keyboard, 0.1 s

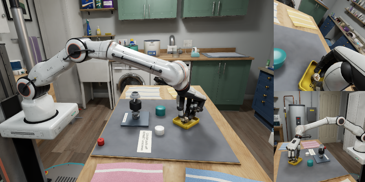R 235 424 736, 0 100 0, 77 0 64, 22, tips 21 42 176, 33 87 179, 8 83 176, -15 61 80, -31 59 72. Camera 1331, -1 35 94, 100 3 0

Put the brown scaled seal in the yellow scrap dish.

> r5 z19 thumb 0 -6 1 index 1 8 0 middle 0 9 1 ring 0 1 3
